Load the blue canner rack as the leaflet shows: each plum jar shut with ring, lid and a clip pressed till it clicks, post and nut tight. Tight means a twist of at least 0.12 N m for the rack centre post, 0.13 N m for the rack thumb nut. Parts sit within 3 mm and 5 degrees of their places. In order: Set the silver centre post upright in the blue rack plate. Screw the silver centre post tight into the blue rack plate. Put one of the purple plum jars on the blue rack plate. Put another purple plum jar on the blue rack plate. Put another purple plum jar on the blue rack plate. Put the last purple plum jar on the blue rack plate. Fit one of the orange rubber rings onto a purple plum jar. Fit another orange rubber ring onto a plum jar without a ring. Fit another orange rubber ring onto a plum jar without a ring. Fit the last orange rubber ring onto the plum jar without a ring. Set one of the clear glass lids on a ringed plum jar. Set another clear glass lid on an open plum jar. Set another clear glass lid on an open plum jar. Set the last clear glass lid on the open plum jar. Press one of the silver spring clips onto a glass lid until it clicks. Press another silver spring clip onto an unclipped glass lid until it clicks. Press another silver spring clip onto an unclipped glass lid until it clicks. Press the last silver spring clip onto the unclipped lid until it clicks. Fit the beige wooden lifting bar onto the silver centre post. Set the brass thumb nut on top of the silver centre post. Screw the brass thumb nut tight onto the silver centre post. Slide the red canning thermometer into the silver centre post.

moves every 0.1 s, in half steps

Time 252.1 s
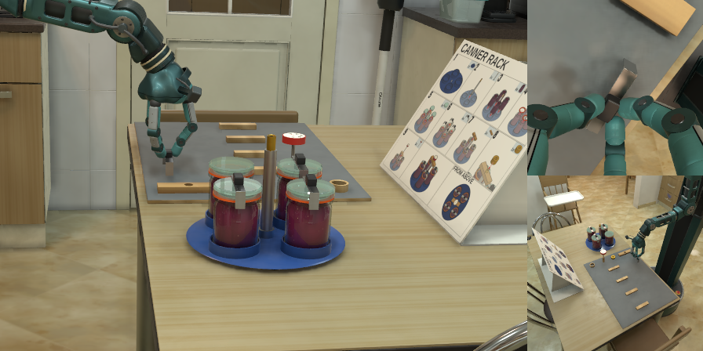C517 R458610638500600500401500483012t500481654i510506653m490506654e377532634

R540456466498502500500
R563456444
R575460425500502500500
R579452410500504500500
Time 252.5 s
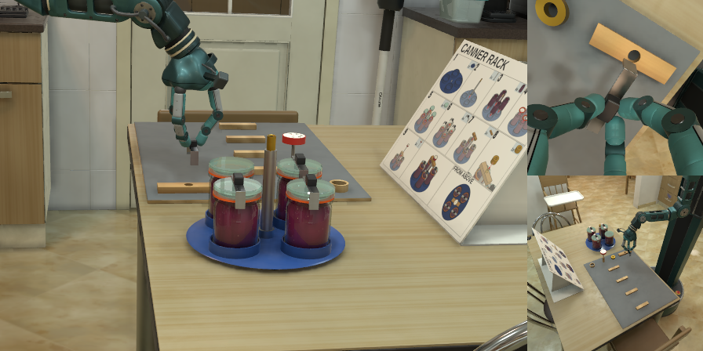C517 R471600625500600500401500485012t500481654i510506653m490506654e387534636

R574442405
R561432399500504500500
R548428397
R535438394498504500500
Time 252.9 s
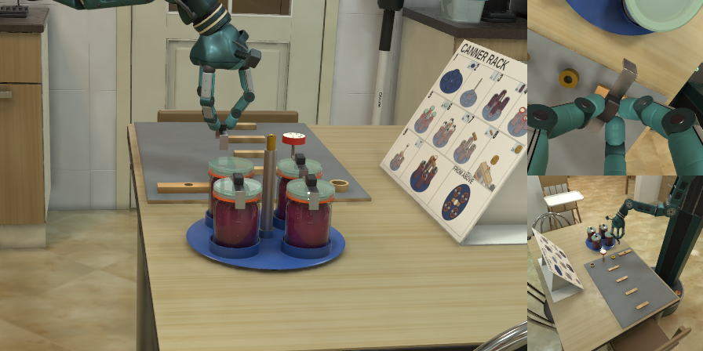C517 R484586603501600500401501487012t500481654i510506653m490506654e404533630

R527456393
R518478399
R514492412500502500500
R508500435
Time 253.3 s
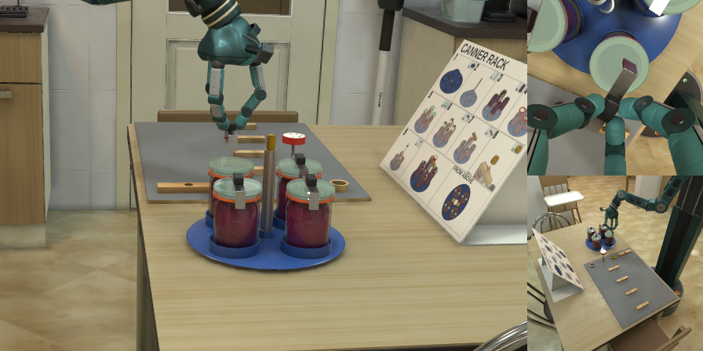C517 R487582583500600500401500489012t500481654i510506653m490506654e415530620

R504502457498502500500
R500502480
hold
hold
